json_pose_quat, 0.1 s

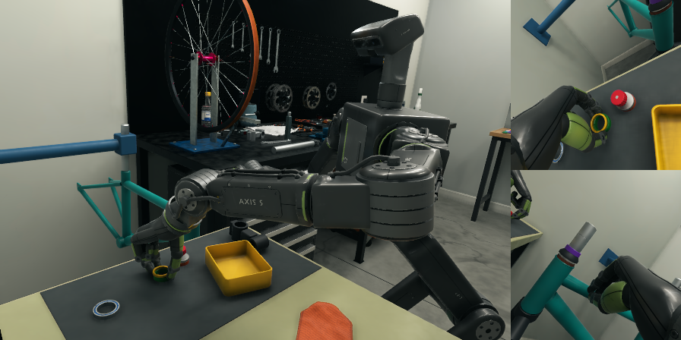R 526 -92 17, 62 36 -70, 61 33 72, 0, tips 14 42 123, 21 51 126, 4 50 125, -12 51 122, -28 53 109. L 546 286 19, 1 -1 -100, -82 57 -1, 30, tips 15 -25 125, 24 -69 125, 6 -70 126, -10 -42 57, -22 -42 52. Base. Camera 414 896 414, -6 -96 -28, -100 4 6
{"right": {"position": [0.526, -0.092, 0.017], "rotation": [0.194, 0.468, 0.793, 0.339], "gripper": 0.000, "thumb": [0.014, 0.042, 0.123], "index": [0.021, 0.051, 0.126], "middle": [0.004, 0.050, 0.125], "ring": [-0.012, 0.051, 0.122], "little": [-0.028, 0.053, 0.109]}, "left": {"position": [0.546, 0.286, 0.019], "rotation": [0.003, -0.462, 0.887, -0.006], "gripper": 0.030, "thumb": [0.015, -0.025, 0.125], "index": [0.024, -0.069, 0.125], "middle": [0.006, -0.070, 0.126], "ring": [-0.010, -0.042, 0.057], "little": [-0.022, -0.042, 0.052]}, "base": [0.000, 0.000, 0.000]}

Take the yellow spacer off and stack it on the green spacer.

{"right": {"position": [0.526, -0.092, 0.018], "rotation": [0.194, 0.469, 0.792, 0.339], "thumb": [0.015, 0.045, 0.123], "index": [0.021, 0.048, 0.125], "middle": [0.004, 0.049, 0.125], "little": [-0.028, 0.054, 0.109]}, "left": {"rotation": [0.003, -0.463, 0.887, -0.005], "gripper": 0.032, "thumb": [0.015, -0.023, 0.125], "index": [0.024, -0.071, 0.125], "middle": [0.006, -0.072, 0.126], "ring": [-0.010, -0.041, 0.057], "little": [-0.021, -0.041, 0.053]}}
